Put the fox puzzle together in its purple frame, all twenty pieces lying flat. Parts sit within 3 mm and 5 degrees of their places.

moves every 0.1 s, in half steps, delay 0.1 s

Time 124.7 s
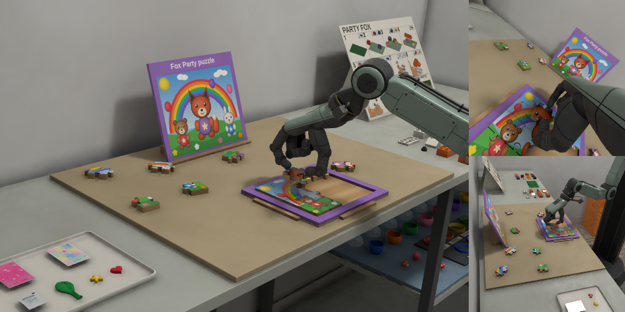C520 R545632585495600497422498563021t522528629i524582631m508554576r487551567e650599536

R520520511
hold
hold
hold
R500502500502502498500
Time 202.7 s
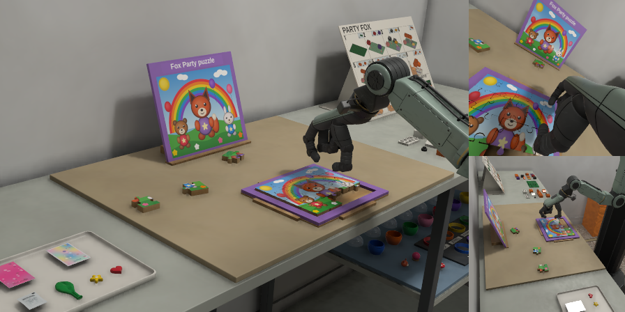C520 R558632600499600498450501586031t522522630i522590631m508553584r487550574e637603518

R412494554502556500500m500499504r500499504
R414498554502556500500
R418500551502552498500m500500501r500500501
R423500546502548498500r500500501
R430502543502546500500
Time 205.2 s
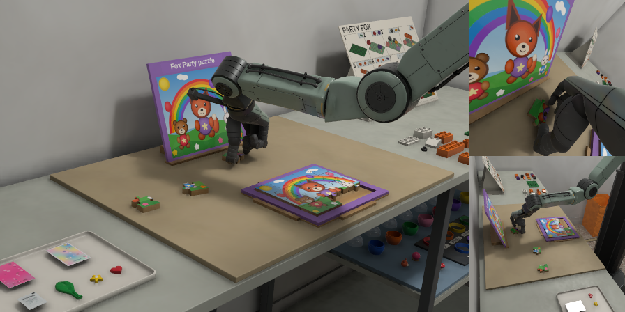C520 R514641628500600501542499591029t522523629i522590631m508552589r487549580e578577554

Ri500495500
Ri500495500
Rt501503500i501495500
Rt501503500i501495500
Rt500499500i500499500
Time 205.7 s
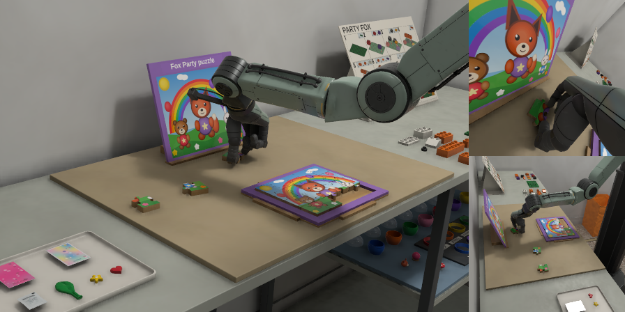C520 R514641628500600501542499591020t522528629i523582631m508552589r487549580e578577554

Rt500503498i500496498m500500499r500500498
R500492500m500500497r500500497
R500478500t500505499r500500497
R511470496500494500500i501494499m500500497r500500497
R527468491500484500500i501494498m500500497r500501497
R537466489498478500500t500506498i501493498m500500497r500501497
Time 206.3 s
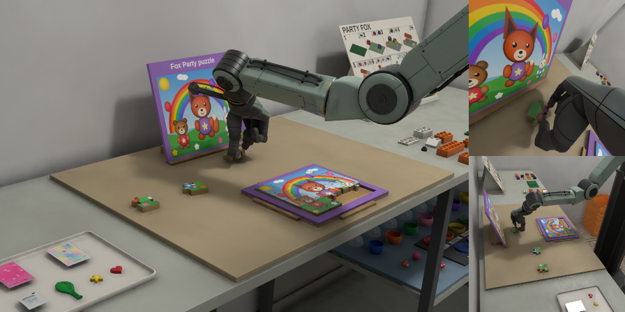C520 R515637628500600501540499592020t522528629i523582631m508552586r487549576e580579553

R547472488498472500500t500507497i501492497m500500497r500501497
R556486484500466500500
R562492483500464500500t500508497i501491497m500501497r500500498
R568494480500460500500
R577496478500452500500t501509497i502489496m500501498r500501498
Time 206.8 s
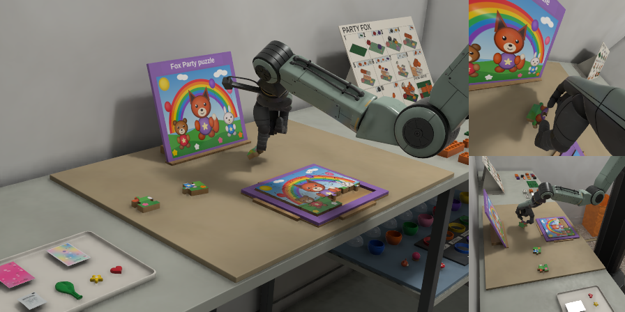C520 R528631624500600500513500599020t522529629i523582631m508553581r487550572e598592545

R585496477500448500500
R589496476500448500500t500510496i502488495m500500498r500501498
R589496474500446500500
R589494474500446500500t500512496i502487495m500500498
R585494475500450500500
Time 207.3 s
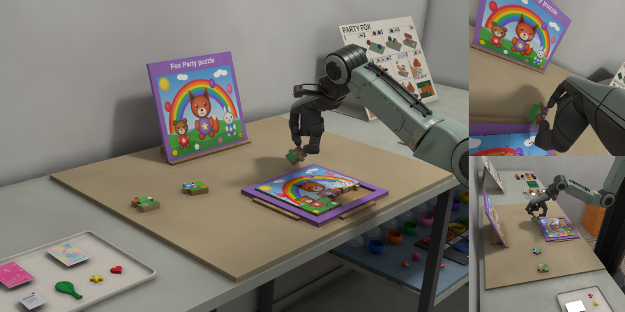C520 R551630617500600501464499593020t522529630i523582631m508553578r487551569e623601532

R570496480498458500500m500500498r500501499
R551496487498468500500
R527498493500482498500
hold
Rt500511496i502489495r500500499
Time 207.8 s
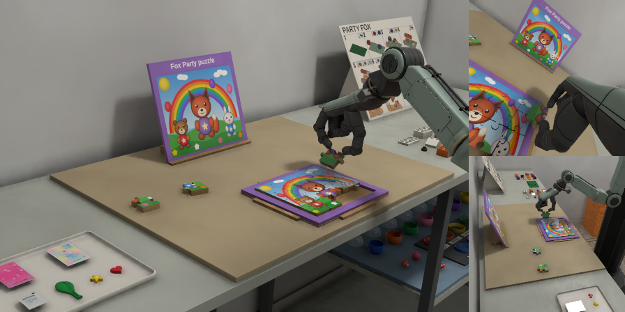C520 R568628612499600501434499575020t522528630i523581631m508553576r487552568e633603523

R500500500t500507497i501492497m500501499
Rt500505497i501493497
hold
B497500500
B486500500
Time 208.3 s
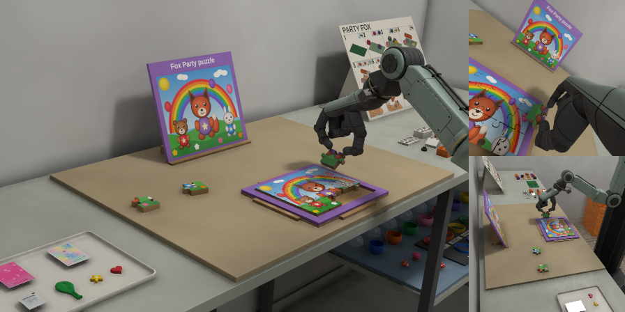C520 R568628612500600501434499575020t522529630i523582631m508554575r487552567e633603523

B472500500
B462500500
B459500500
B464500500
B475500501
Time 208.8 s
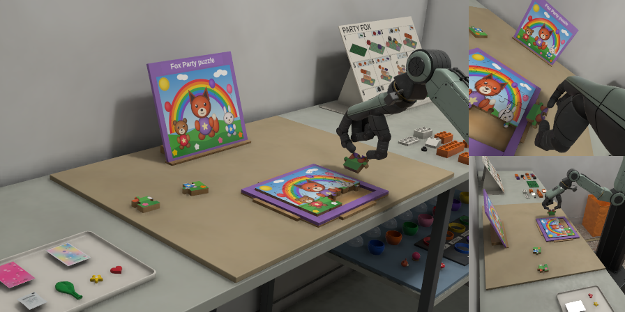C520 R583628607500600501434499575020t522529629i523582631m508554575r487552567e648603519

hold
hold
hold
hold
hold
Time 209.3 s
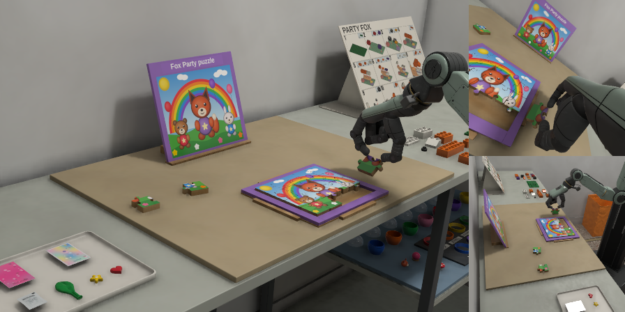C520 R588629605500600500434500575020t522529629i523582631m508554575r487552567e654603516

R497500492500488500500
R485502484500474500500
R475504476500462500500
R472504470498452502500
R472504466498446502500t500506498m500500501
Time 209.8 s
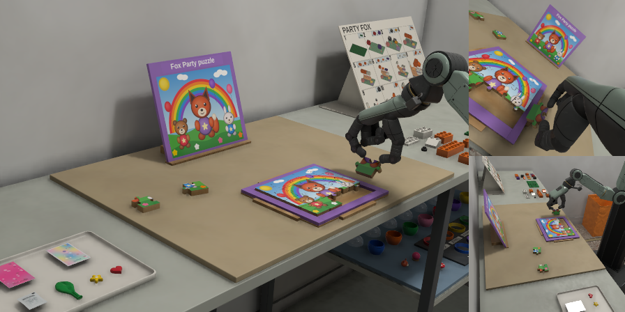C520 R586629602500600501425499566020t522529629i523582631m508554575r487552567e653603517

R470504467498444502500t500507497i502491496
R467504465498444500500t500508497i502490496
R465504465496444501500t500509496i502489495
R465502465496444501500t500510496i502488495
R469502465498444500500t500512496i502487494
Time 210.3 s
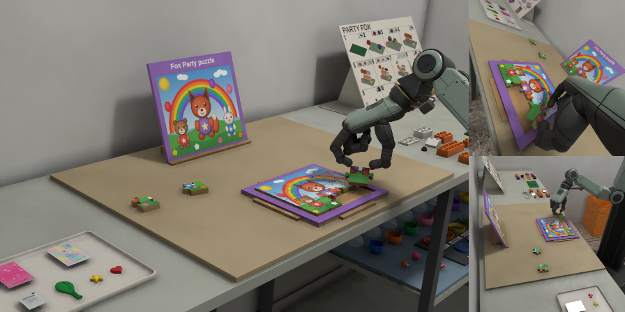C520 R577630592499600499401499514020t522529629i523582631m508554576r487552567e649602524

R469504465498442500500
R467504465496442501500
R465504465496444501500
R465504465496444501500
R469506465498446500500
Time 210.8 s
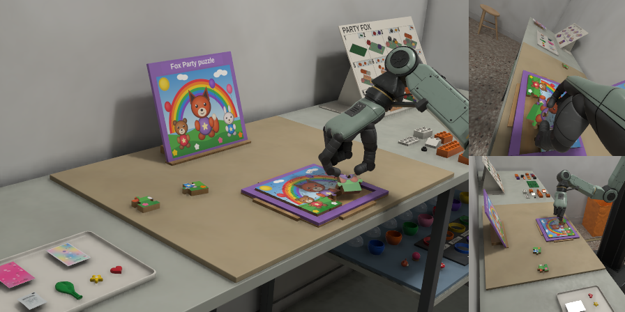C520 R568631582500600498408499461020t522529630i523582631m508554576r487552567e641599533

R472508468498450498500
R480514477498464498500
R486520488498478500500
R495514493
Rt501506498i500496500
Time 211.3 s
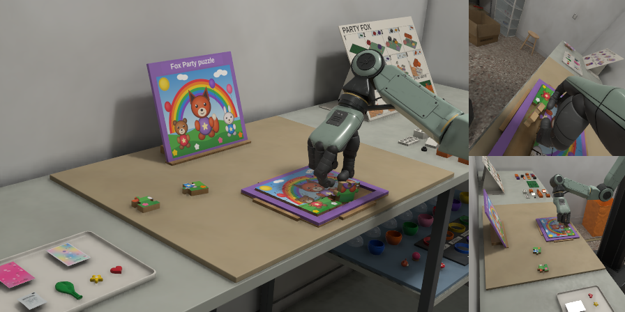C520 R561634575502600497429499429012t522534628i524575628m508554576r487552567e633596539

R500500500500500500500t500491503i499506505m500499503r500499503
Rt500493503i499503505m500498514r500496513
R500500500t500498502i500499503r500497512
hold
R500500500t500504500i501495500
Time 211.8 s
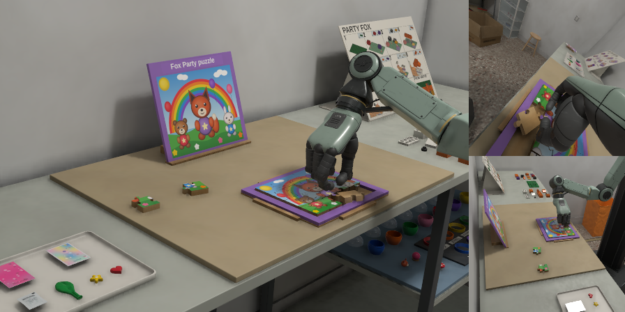C520 R561636575502600497431499427009t522534628i524572631m508552585r487548576e632596539

Rt499505500i500495500
Rt499505500i500495500
Rt500504500i500496500
Rt500504500
R500494500t500504500
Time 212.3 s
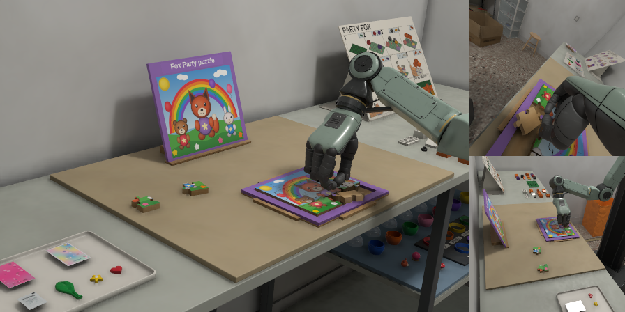C520 R561636575502600497431499427000t522542628i525564631m508552590r487549580e632596539

R500476500t500504500
R494458503t500504500
R477446510502500500500t500505500
R462440515502500502500t501503498i501496498m500500499r500500499
R453442520502500502500t501501498i501497498m500499496r500500496
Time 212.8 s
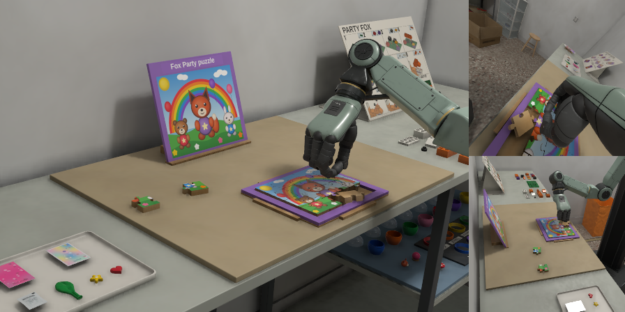C520 R559627576502600497431499427000t522548629i525564631m508552590r487549580e630594542

R451450521502500502500
R460462517502500502500t500502499m500500496r500500496
R473474511502500502500i500498499m500500497r500501497
R487486504m500501497
hold
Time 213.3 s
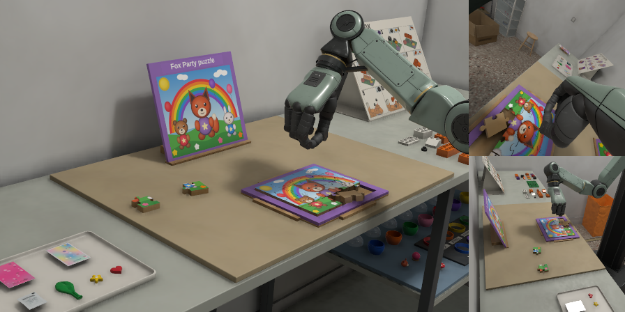C520 R547615581500600500431500427000t522547628i526562630m508552584r487549574e620588549

hold
R510500523500512500500t500501499
R521500549500526500500
R533500571500538500500
R540500586500548500500
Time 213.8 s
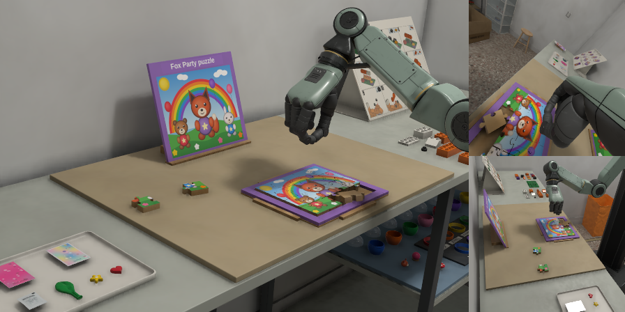C520 R549615586500600500425500434000t522547628i525562630m508553583r487550574e622588551

R541500592500550500500
R540500590502548500500
R533502573502542500500
R523502551502530500500
R513500526502514500500i500499499
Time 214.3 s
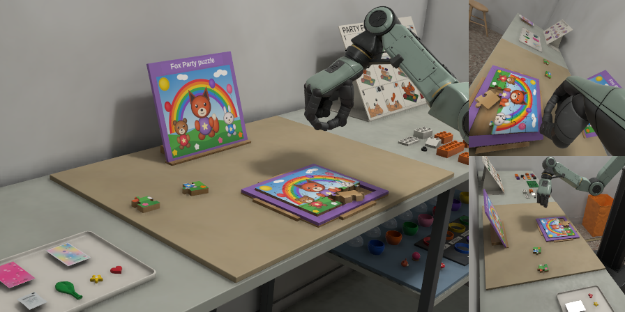C520 R560615610500600499404500473000t522547628i525562630m508553583r487550574e630589555

hold
R500500500
R500500500502500500500
R500500498502504500500
R502504487500514500500t500495502i499506501m500500501r500500501
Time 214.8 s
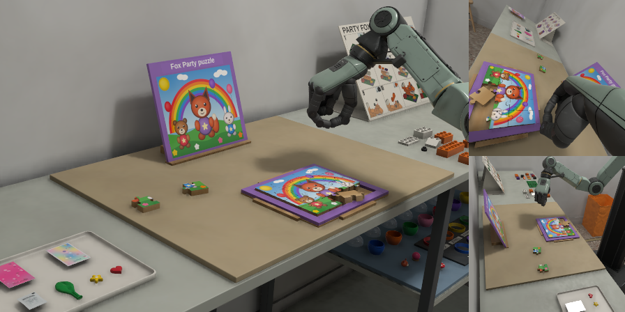C520 R561615613500600500402500479000t522547628i525562630m508553583r487550574e631589556

R508510476500526498500t500485502i498519501m500500503r500499504
R512516463501540494500t500478502i497525501m499501504r500499506
R514518455501550494500t500481501i497521500m499500503
R516520451501556494500t500489501m500500504
R517522448499558494500t500496499i500503499m500499503
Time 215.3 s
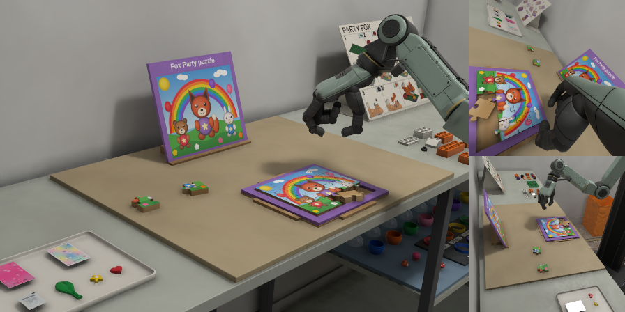C520 R564618606503600500401503510025t522526630i522587631m508553587r487549579e636595543

R517522448499558494500
R517522448497558492500
R517522448497558492500
R518524450497560494500
R518524450495560495500
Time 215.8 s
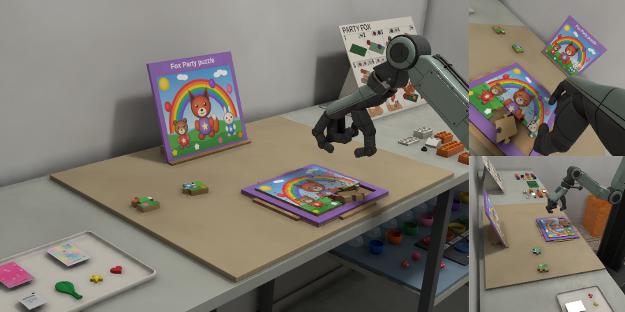C520 R569624591508600494422510562030t522522629i522590630m508552589r487549580e645601524

R520522450495558495500
R518522452495556497500
R516524454493552497500
R512528465495538497500
R509528480498524498500
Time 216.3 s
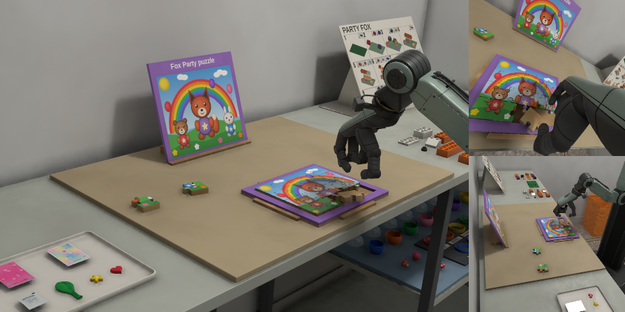C520 R574630577505599486466515593030t522522629i522590630m508552589r487549580e651603515

R505518491498512498500
hold
hold
hold
R493510497
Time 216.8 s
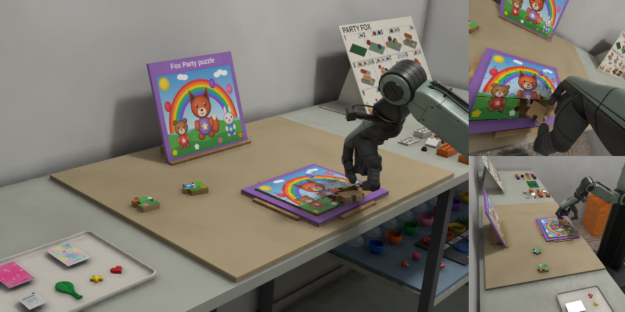C520 R575634574505599484477517596030t522522629i522590630m508552589r487549580e653603514

R489520496502498498500
R491522497
R496518501
R498510500
hold
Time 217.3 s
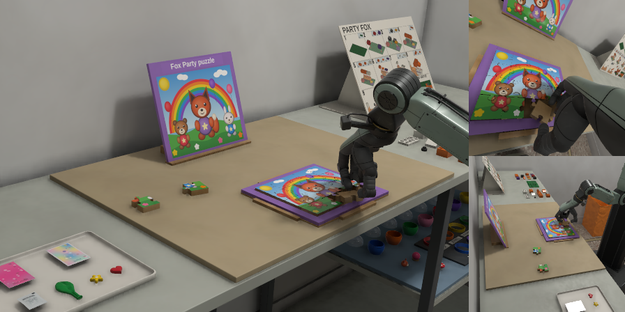C520 R573638574506599485477516596030t522522629i522590630m508552589r487549580e652603514

hold
Rt500501499i500498500
Rt500505499i500495500
hold
Rt500503500i500495500
Rt500503500i500495500
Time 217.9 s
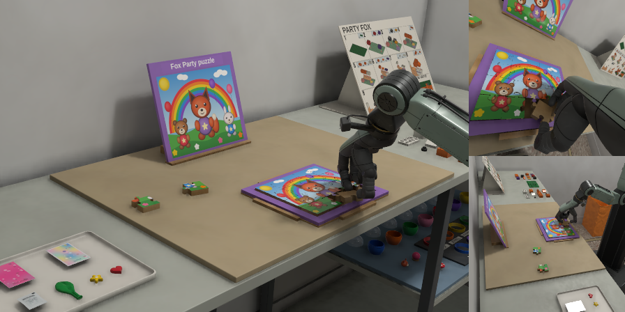C520 R573639574506599485477516596024t522526628i522586630m508552589r487549580e653603514

Rt500503500i500495500
Rt501503500i501495500
Rt501502499i501496498m500500499r500500499
Rt501506498i502493497m500500496r500500496
R500502500t501510496i502489495
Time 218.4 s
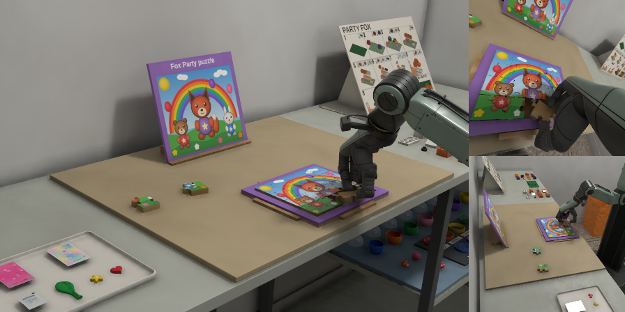C520 R573639574506599485477516596020t522528629i523582631m508552589r487549579e652603514

Rt500510497m500500496r500500496
Rt500511496i501487495m500500496r500500497
Rr500500497
Rm500500496r500501497
hold
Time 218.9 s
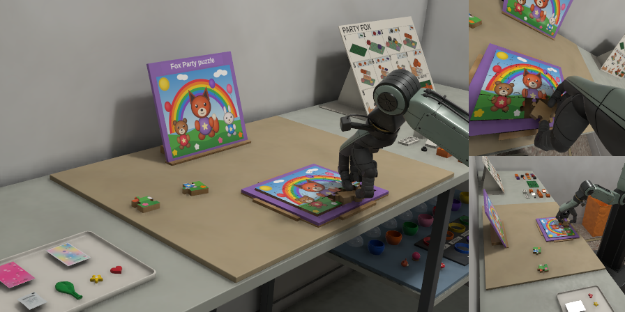C520 R573639574506599485477516596020t523528629i523582631m508552583r487549573e652603514

R500500500m501500496r500501497
R500486500
R501470506m500501497r500501497
R500464533502500502500
R501468561503500504500
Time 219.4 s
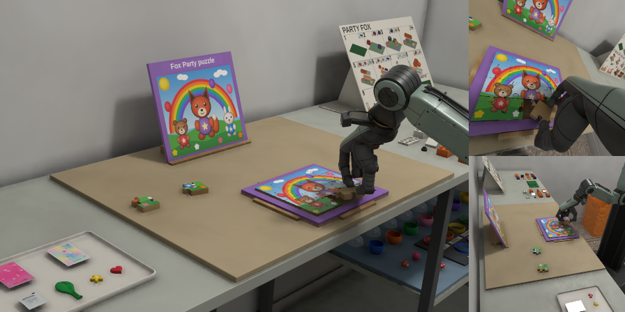C520 R573635575506599485477516596020t523528629i523582631m508553577r487550569e652603514

R500482583503500504500
R499494598505498503500
R500498602507498505500
R502498601507500505500
R501498599507500505500
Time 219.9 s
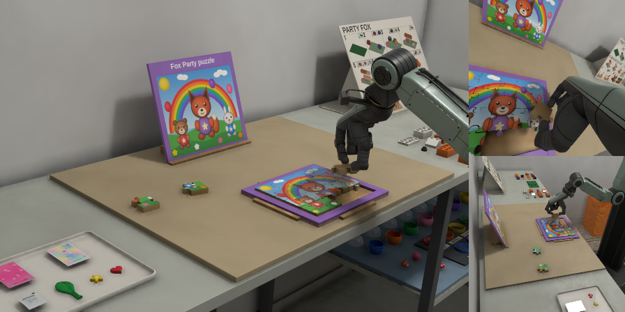C520 R573631598502599488475512596021t523528629i523582631m508553576r487551568e644601523

R500500602507498505500
R500500602507498505500
R500500602507500507500
R499502600509500506500
R499506600509500505500
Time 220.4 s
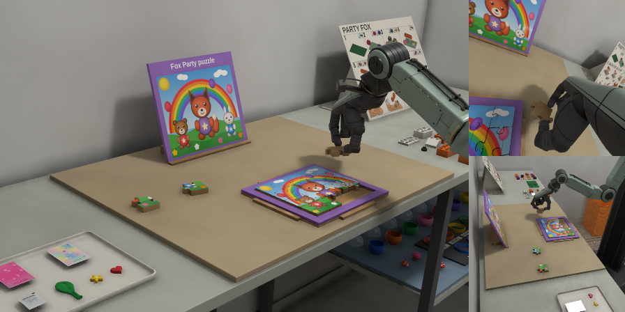C520 R573631626498600492474507596021t523528629i523582631m508553576r487551568e637597537

R501514597507500505500
R499524589507498505500
R499532565505498505500
R501532538505500503500
R500522514
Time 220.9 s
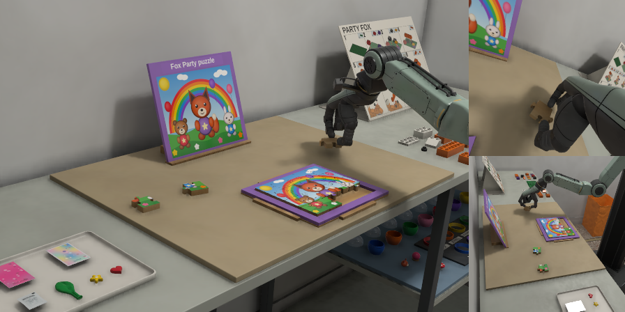C520 R573636651494600496472502596021t523528629i523582631m508553576r487551568e633591552

hold
hold
hold
R498504500
R498508500
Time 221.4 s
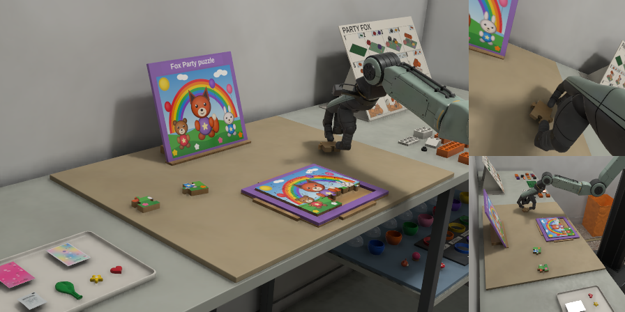C520 R573639653494600498472500596021t523528629i523582631m508553576r487551568e633591552

R500510500
R500508500t499512496m500501499r500501499
R500504500
R500502500
hold
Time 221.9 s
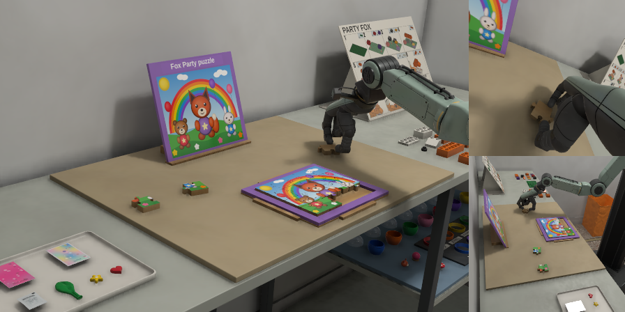C520 R573641653494600498472500596021t522528629i523582631m508554576r487552567e633591552

hold
Rt500509497i502490497
Rt500503499i501497499
Rt500499500i500501500
hold
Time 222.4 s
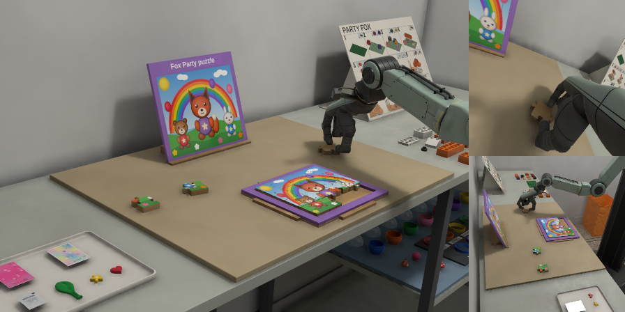C520 R573641653494600498472500596021t522528629i523582631m508554576r487552567e633591552

Rt500498500i499501500
Rt500497500i499504500m500499504r500499504
Rt500494501i499507500m500498508r500498506
Rt500496500m500498509r500499506
Rm500499508r500499507
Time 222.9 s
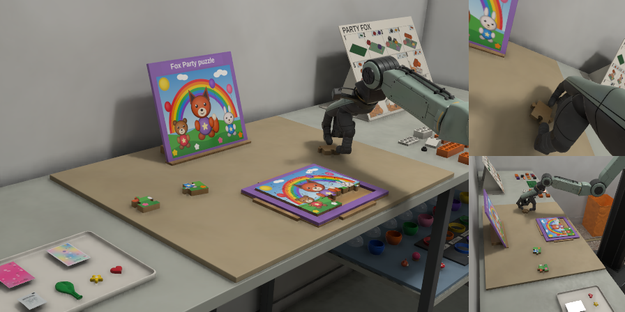C520 R573641653494600498472500596028t521523630i522588631m508552582r487550572e633591552

Rm500500506r500499506
R500500500500500502500r500499505
R502500500499502506500
R502502500496502513500
R502502500494502521500
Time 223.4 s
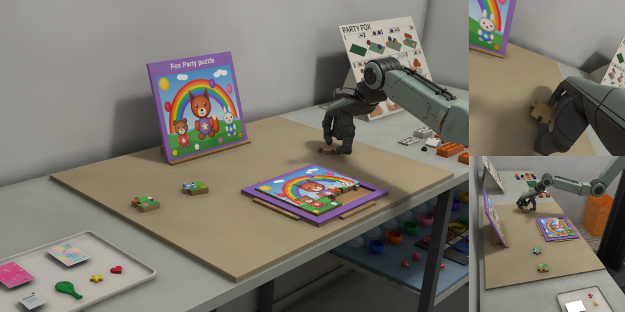C520 R573641653490599497473500596030t522522629i522590631m508552589r487549579e633591552

R502502500493504528500
R502502500491504532500
R502504500491504532500
R504506499491504532500
R504506499492504534500
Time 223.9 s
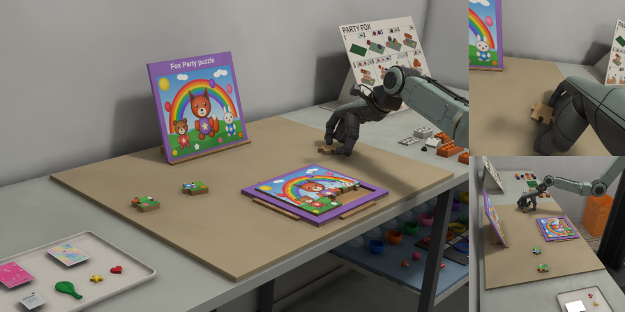C520 R573642652464593491476500597030t522522629i522590631m508552589r487549580e639593551

R502506500493504532500
R502506500495504527500
R502504502496504521500
R502504500497502515500
hold
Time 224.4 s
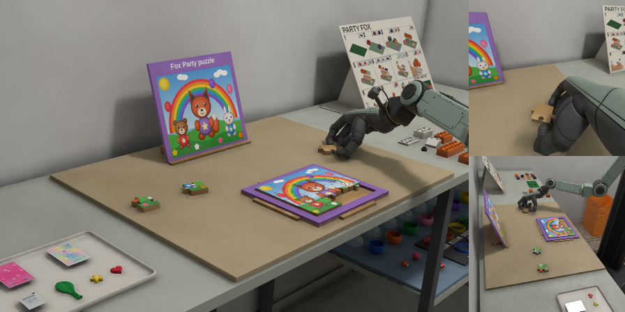C520 R572642653441580488479500598030t522522629i522590631m508552589r487549579e643594549

hold
Rr500499500
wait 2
R500504500501498492500
R500502500503496483500
R498500500502498487500r500500501
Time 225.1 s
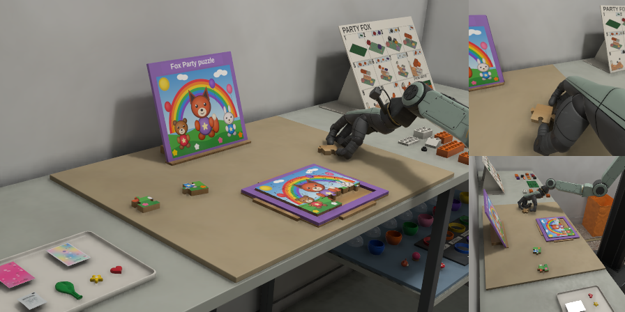C520 R572643653442581488479499598030t522522629i522590631m508552589r486548580e643594550

R498500500
Rr500501500
hold
hold
Rt501503499i501497499
Rt501505499i501495499
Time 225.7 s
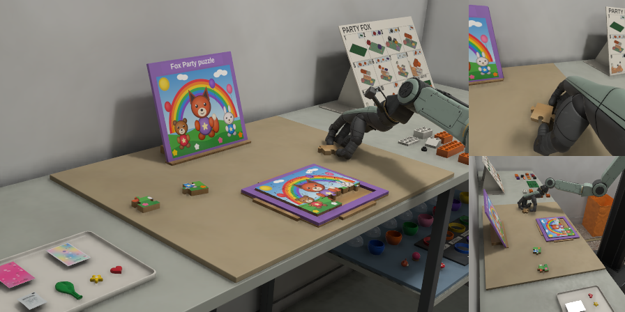C520 R572643653447584488478500598030t522522629i522590631m508552589r487549580e643594550

hold
Rt500504500i500495500
Rt500503500i500495500
Rt500499500i499500500
Rt500502499i500497499m500500499r500500499
Rt500507498i501493497m500500496r500500496
Rt501510497i502490496
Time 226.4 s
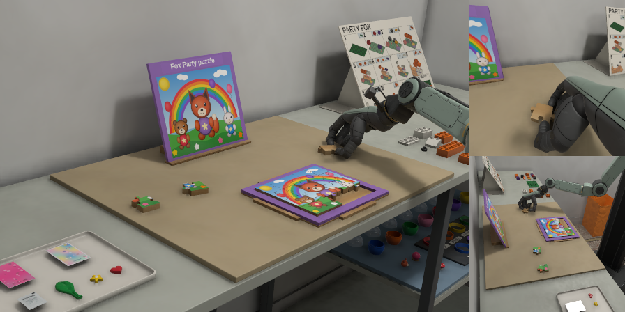C520 R572643653447584488478500598022t522527628i523584630m508552588r487549579e643594550

Rm500500496r500500496
Rt501511497i502489497m500500496r500500497
Rm500500496r500500497
Rm500500496r500501497
Rm500500496r500501497
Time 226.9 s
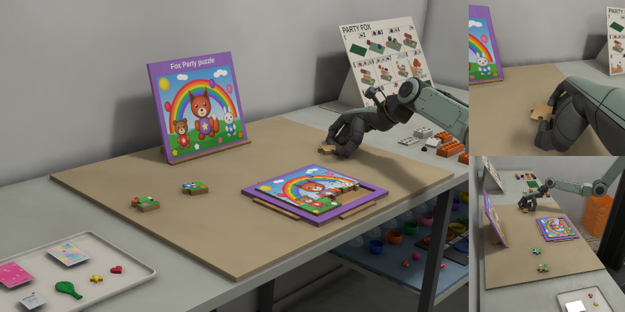C520 R572643653447584488478500598020t523528629i523583630m508552582r487549573e643594550

hold
R500500500500496498500m500501497r500501497
R498498502501492494500
R497494505504488487500
R495490507505482483500m500501499r500501498
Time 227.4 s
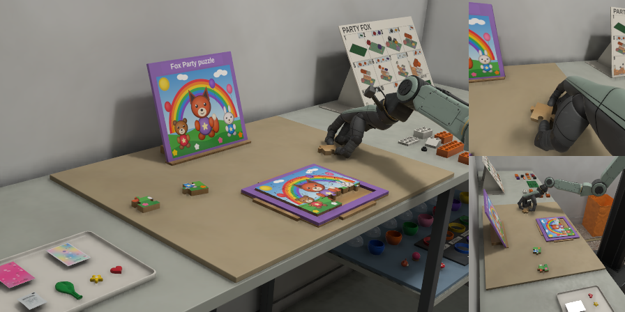C520 R572643653450586486474500597021t523528629i523583630m508553577r486551569e642594551

R493490507507478481500
R491488508508476478500
R491488506510476478500
R489486506512476478500
R489488504512476478500
